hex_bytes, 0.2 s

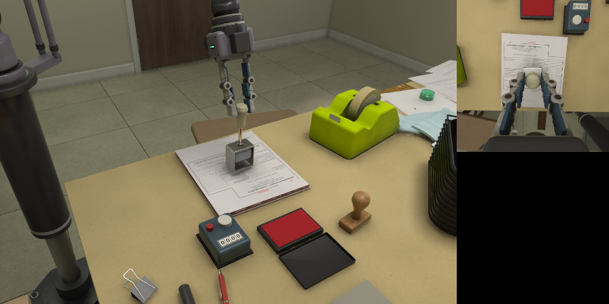R 27 334 645, 17 94 -30, -87 0 -49, 27. Camera 500, 1 57 82, 100 -1 0

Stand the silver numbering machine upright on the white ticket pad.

7ED805847800800800FFF
